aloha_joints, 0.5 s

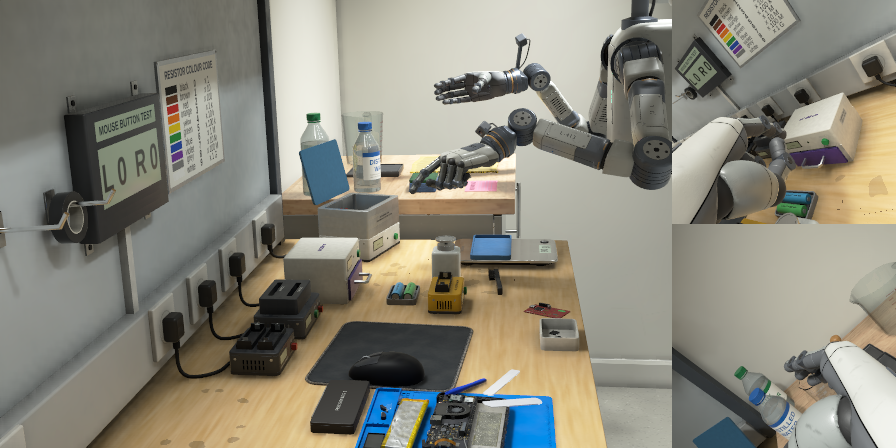R joints 8 26 -9 142 17 -58 102, 462 -92 326, 56 81 -15, 82 -57 1, 96, tips 15 -12 123, 21 106 124, 4 106 125, -13 107 122, -28 104 102. L joints -8 50 11 118 8 -65 54, 461 426 158, 37 21 -91, -74 -52 -42, 0, tips 33 -78 94, 29 -110 121, 5 -41 64, -10 -38 59, -22 -37 55. Torso joints 574. Camera 310 2195 563, 20 -95 -24, -98 -19 -5
[-0.137, 0.878, 0.185, 2.055, 0.134, -1.140, 0.947, 0.00, 0.033, -0.078, 0.094, 0.029, -0.110, 0.121, 0.005, -0.041, 0.064, -0.010, -0.038, 0.059, -0.022, -0.037, 0.055, 0.147, 0.460, -0.154, 2.471, 0.290, -1.010, 1.777, 1.00, 0.015, -0.012, 0.123, 0.021, 0.106, 0.124, 0.004, 0.106, 0.125, -0.013, 0.107, 0.122, -0.028, 0.104, 0.102, 0.574]

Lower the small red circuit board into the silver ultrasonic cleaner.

[-0.494, 0.832, 0.623, 1.993, 0.387, -1.066, 0.853, 0.00, 0.033, -0.078, 0.094, 0.029, -0.110, 0.121, 0.005, -0.041, 0.064, -0.010, -0.037, 0.059, -0.021, -0.037, 0.055, 0.147, 0.459, -0.154, 2.471, 0.288, -1.011, 1.777, 1.00, 0.015, -0.012, 0.123, 0.021, 0.106, 0.124, 0.004, 0.106, 0.125, -0.013, 0.107, 0.122, -0.028, 0.104, 0.102, 0.574]
